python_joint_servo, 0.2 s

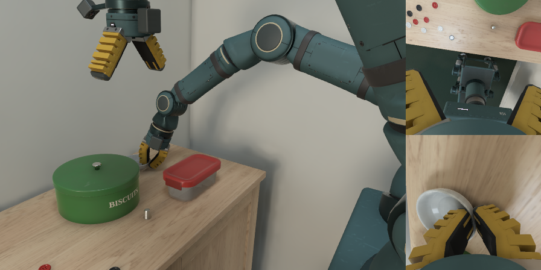R joints -1 67 -10 63 1 32 55, 749 -162 828, 30 18 -94, -81 -47 -35, 1. L joints -18 25 2 90 -20 73 26, 542 97 1148, 0 0 -100, 0 -100 0, 87. Torso joints 97. Camera 130 497 1248, 51 -78 -35, -83 -56 3
right.servo_j([-0.018, 1.161, -0.172, 1.104, 0.016, 0.565, 0.954])
right.gripper.move(0.001)
left.servo_j([-0.307, 0.439, 0.028, 1.564, -0.358, 1.277, 0.461])
left.gripper.move(0.087)
torso.move(0.097)

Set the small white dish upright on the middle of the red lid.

right.servo_j([-0.033, 1.105, -0.177, 1.173, 0.016, 0.552, 0.959])
right.gripper.move(0.000)
left.servo_j([-0.308, 0.436, 0.028, 1.567, -0.358, 1.276, 0.462])
